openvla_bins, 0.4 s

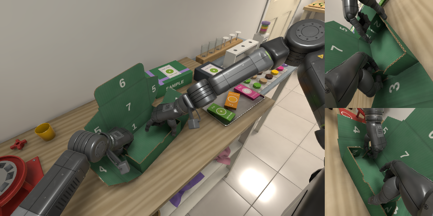R -8 88 642, -11 70 71, -99 -16 0, 58, tips 15 -3 125, 15 97 125, 6 44 74, -10 41 66, -21 39 60. L -144 157 636, -15 60 78, -56 60 -57, 0, tips 14 -35 107, 20 -50 107, 7 -45 59, -10 -43 56, -22 -42 50. Base. Camera 585, -4 -71 -70

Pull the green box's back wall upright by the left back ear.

132 130 126 128 128 128 151 128 128 128 128 128 128 128 128 128 128 128 128 128 128 128 128 128 128 128 128 128 0 128 128 128 128 128 128 128 128 128 128 128 128 128 128 128 128 128 128
